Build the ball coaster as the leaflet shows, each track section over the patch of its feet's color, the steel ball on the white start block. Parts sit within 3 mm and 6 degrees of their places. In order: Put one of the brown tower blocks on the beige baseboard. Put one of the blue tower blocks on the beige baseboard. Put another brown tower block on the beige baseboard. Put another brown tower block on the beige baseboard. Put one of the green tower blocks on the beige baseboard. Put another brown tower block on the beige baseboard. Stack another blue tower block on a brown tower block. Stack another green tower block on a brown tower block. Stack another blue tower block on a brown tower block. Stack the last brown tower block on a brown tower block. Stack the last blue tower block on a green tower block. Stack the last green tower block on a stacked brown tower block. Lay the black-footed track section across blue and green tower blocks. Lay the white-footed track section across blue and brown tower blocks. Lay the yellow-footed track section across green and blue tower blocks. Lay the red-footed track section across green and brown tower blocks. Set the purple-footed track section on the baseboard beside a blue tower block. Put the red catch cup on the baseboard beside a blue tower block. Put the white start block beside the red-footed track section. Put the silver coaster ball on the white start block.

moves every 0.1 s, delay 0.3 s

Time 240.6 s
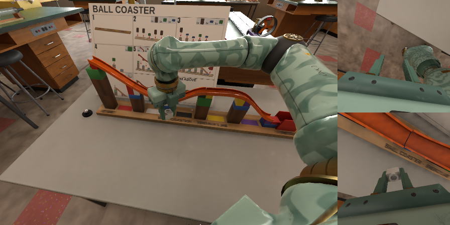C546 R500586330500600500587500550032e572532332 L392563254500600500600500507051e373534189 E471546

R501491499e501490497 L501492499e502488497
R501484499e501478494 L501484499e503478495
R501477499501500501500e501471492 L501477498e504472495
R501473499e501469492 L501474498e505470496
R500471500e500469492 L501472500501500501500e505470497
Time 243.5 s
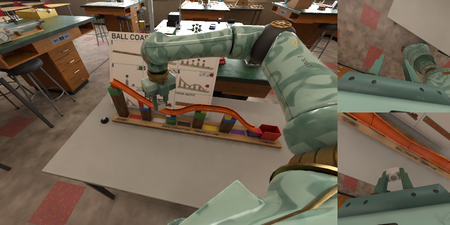C546 R492587344500600500587500549032e564526336 L384563268500600499600500507051e371527199 E471546

B523523529
B523523529
B523523529
B522522527
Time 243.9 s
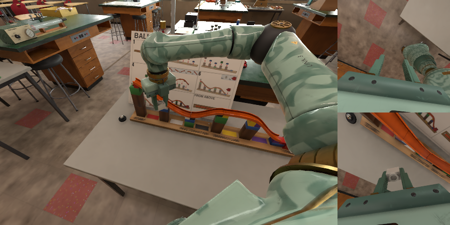C546 R492587344500600500587500549032e564526336 L384563268500600499600500507051e371527199 E471546

B520520525
B518518523
B515515519
B512512515
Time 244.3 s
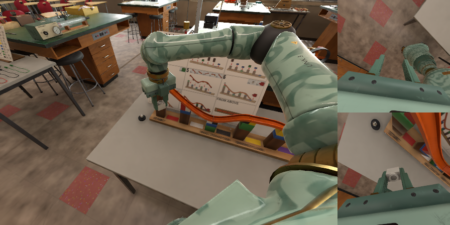C546 R492587344500600500587500549032e564526336 L384563268500600499600500507051e372527199 E471546

B509509511
B506505507
hold
hold
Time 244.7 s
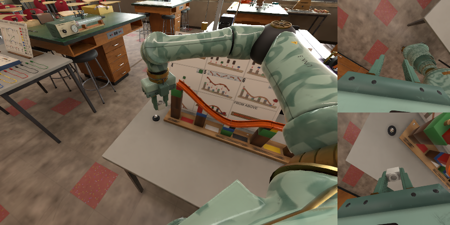C546 R492587344500600500587500549032e564526336 L385563268500600499600500507051e372527199 E471546

hold
hold
hold
hold
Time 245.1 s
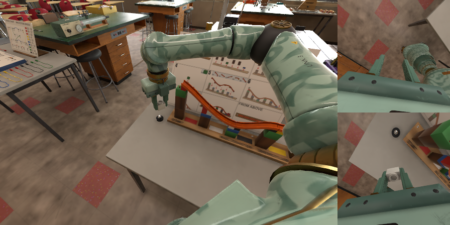C546 R492587344500600500587500549032e564526336 L384563268500600499600500507051e371527199 E471546

hold
R501491501
R502482503500499500500
R506476510500494500500
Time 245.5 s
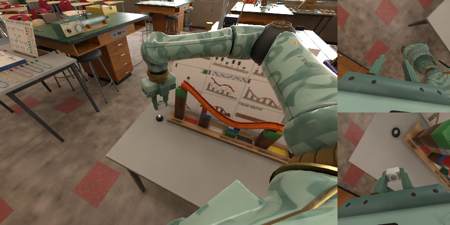C546 R492587344500600500587500549032e564526336 L384563268500600499600500507051e372527199 E471546

R511473518500488500500
R515476525499485500500
R517481531499483499500
R518486533500482499500
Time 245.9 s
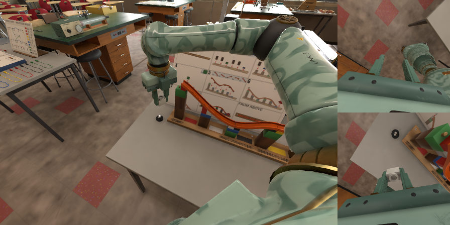C546 R494580346499600501585500553032e565523335 L384563268500600499600500507051e372527199 E471546

R519489534501482500500
R520492535501482500500
R520496534500483499500
R516507529500485499500
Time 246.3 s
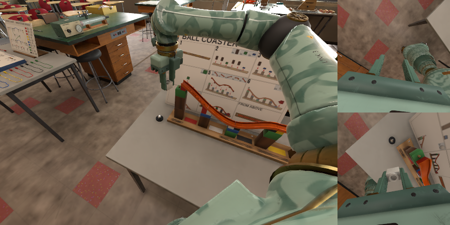C546 R500571359500600499568501573032e568522335 L384563268500600499600500507051e372527199 E471546

R512517523501489500500
R507521513501494500500
R502519503
R500511499
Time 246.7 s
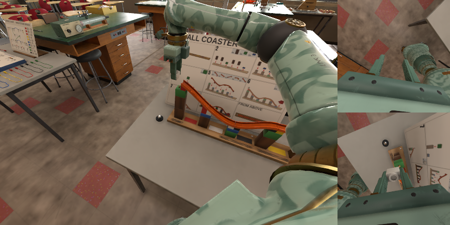C546 R509571374500600499547501588032e568526335 L384563268500600499600500507051e371527199 E471546

hold
hold
hold
hold
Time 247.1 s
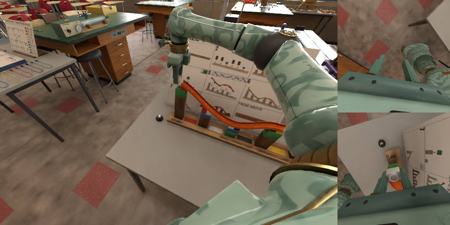C546 R510578377500600500543500590032e569530336 L384563268500600499600500507051e371527199 E471546

R503502497
R506505494
R507505494499501501500
R505503496
R502503498
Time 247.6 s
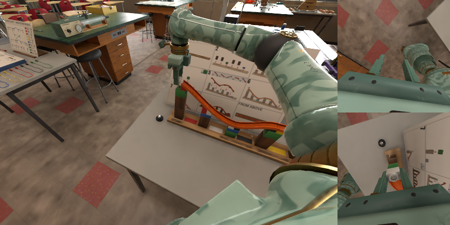C546 R511579376500600500543500590032e570531336 L384563268500600499600500507051e372527199 E471546

R501504499
R501505499
R501506499
R500505500
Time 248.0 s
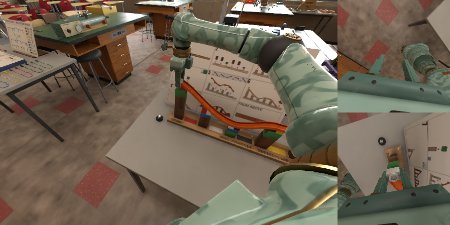C546 R513581375499600499544501590032e573532335 L384563268500600499600500507051e371527199 E471546

R500504500
hold
hold
hold
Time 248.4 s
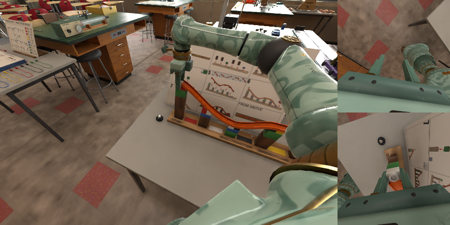C546 R513584375499600499544501590032e573533335 L384563268500600499600500507051e371527199 E471546

R500501500500500499515
hold
R500501500500500500500
hold
R501499499
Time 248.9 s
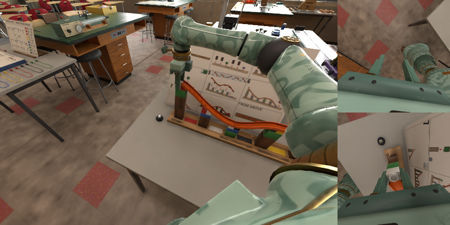C546 R513584375500600499543501590047e573533335 L384563268500600499600500507051e371527199 E471546

hold
hold
hold
R500491500
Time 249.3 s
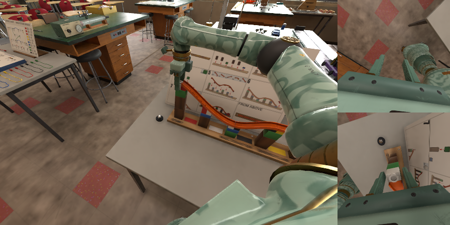C546 R513584375499600499544501590047e573533335 L384563268500600499600500507051e371527199 E471546

R499480499
R495468499
R488463499
R471473498
R457490498
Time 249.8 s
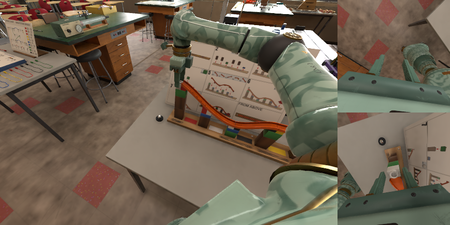C546 R512578375499600499544501590047e572531335 L384563268500600499600500507051e371527199 E471546

R458514498
R467533498501500500494
R478544499
R485550499
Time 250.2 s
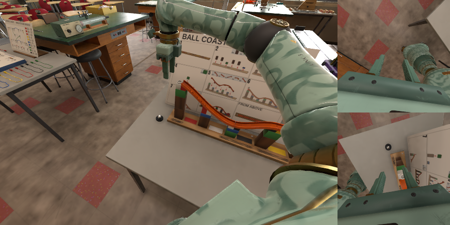C546 R498570375499600499543501590047e561525336 L384563268500600499600500507051e372527199 E471546

R491553499501499500500
R494553499
R496553499
R498553499
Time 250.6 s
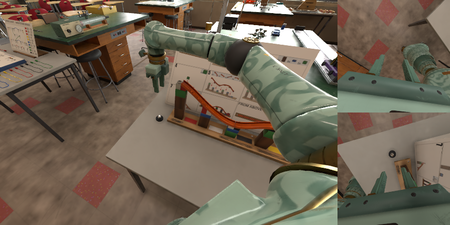C546 R489590374500600499543501590041e551534337 L384563268500600499600500507051e371527199 E471546

R499551499
R500547500
R501536500
R501524500
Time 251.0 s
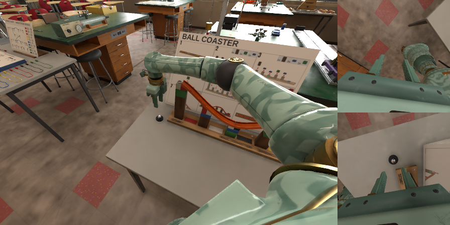C546 R487613374500600499543501590041e548547336 L384563268500600499600500507051e371527199 E471546

R501512500
hold
hold
hold
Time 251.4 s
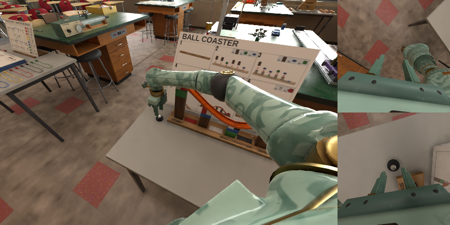C546 R487627374500600499543500590041e545556335 L384563268500600499600500507051e371527199 E471546

hold
R500506499
R500513499500500501500
R500516499
R500515499
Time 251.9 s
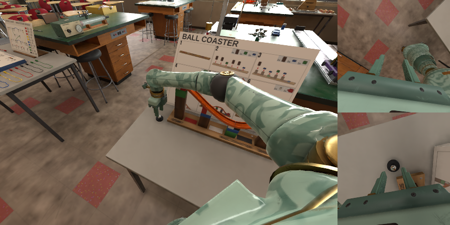C546 R487628374500600500543500590041e545556334 L384563268500600499600500507051e371527199 E471546

R500512500
R500508500
R500504500
hold
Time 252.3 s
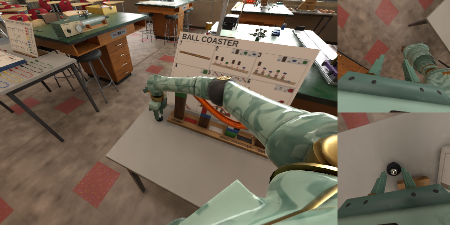C546 R487634374499600500543501590041e544560333 L384563268500600499600500507051e371527199 E471546

hold
R500499499501500501466
hold
R501499500500500500500
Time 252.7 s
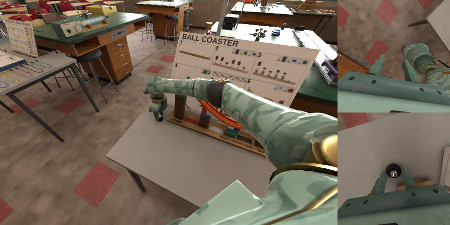C546 R487636374499600500543501590041e543561333 L384563268500600499600500507051e372527199 E471546

hold
hold
hold
R500492500
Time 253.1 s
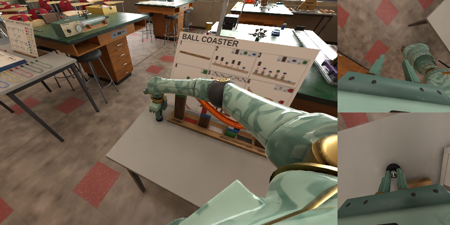C546 R487636374498600500543500590017e544561333 L384563268500600499600500507051e371527199 E471546

R500482499e504487505
R501469499
R501459500
R501452500
R502449499
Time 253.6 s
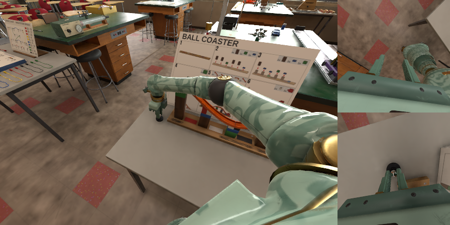C546 R487632374498600501543500590017e545558334 L384563268500600499600500507051e372527199 E471546

R504448499499500499500
R505448500
R506449500
R508449500
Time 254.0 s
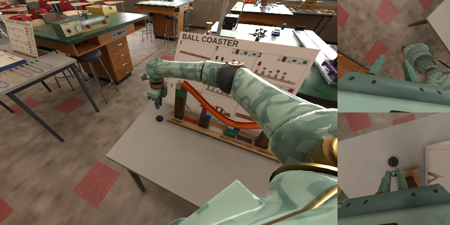C546 R487612374498600501543500590017e550548336 L384563268500600499600500507051e372527199 E471546

R512449500
R517451501
R526457501
R535465502499500499500
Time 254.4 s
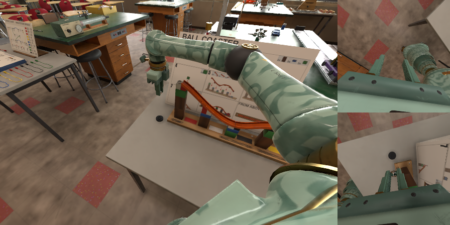C546 R490590374499600501543500590017e553537337 L384563268500600499600500507051e372527199 E471546

R541478502
R540490502
R526503501
R511511501
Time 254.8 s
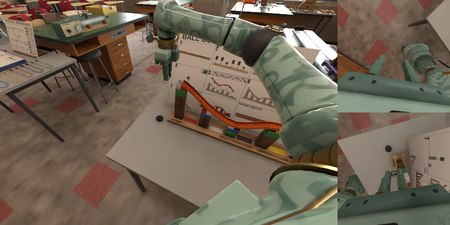C546 R501571375499600500543500591017e562527336 L384563268500600499600500507051e372527199 E471546

R503509500
R500503499
hold
hold
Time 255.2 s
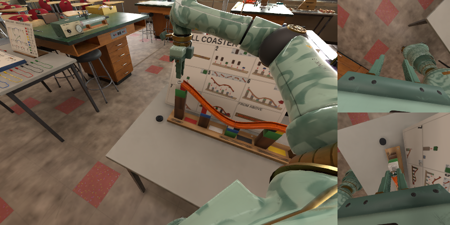C546 R513572375500600500543500590017e571528335 L384563268500600499600500507051e371527199 E471546

hold
R501501500
R501502499
R501504499
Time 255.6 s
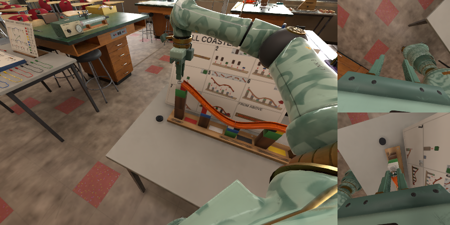C546 R513573375500600500543500590017e571528335 L384563268500600499600500507051e371527199 E471546

R501506500
R500506500
R500505499
R500503499
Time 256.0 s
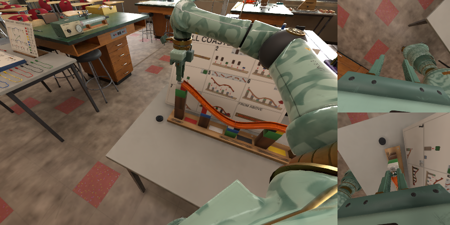C546 R513574375500600500543500590017e572529335 L384563268500600499600500507051e371527199 E471546

R501502500
hold
hold
R500499499
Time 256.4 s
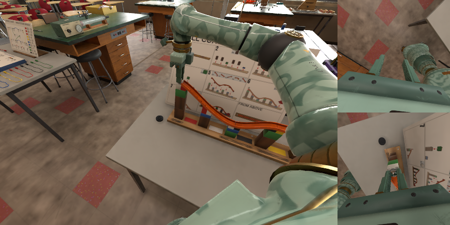C546 R513576375500600500543500590017e572530335 L384563268500600499600500507051e371527199 E471546

hold
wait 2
R500500500500500500516
hold
hold
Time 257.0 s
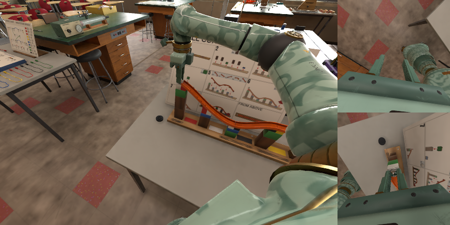C546 R513577375500600500543500590017e572530335 L384563268500600499600500507051e371527199 E471546

hold
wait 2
R501490499
R500480499
R496468499
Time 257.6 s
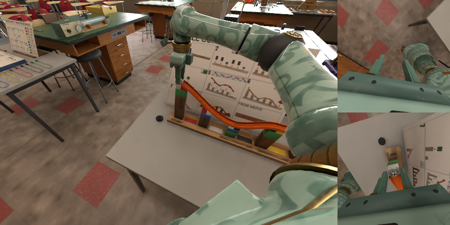C546 R513577375500600500543500590033e572531335 L384563268500600499600500507051e371527199 E471546

R491459498
R482459495
R474465494
R476475495
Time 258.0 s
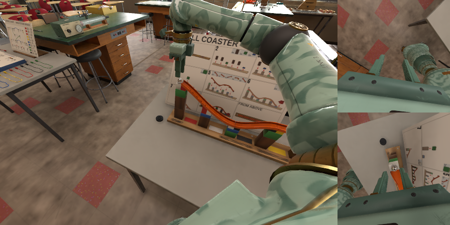C546 R512566375500600500543500590033e571526335 L384563268500600499600500507051e371527199 E471546

R483484496
R492492498
hold
hold
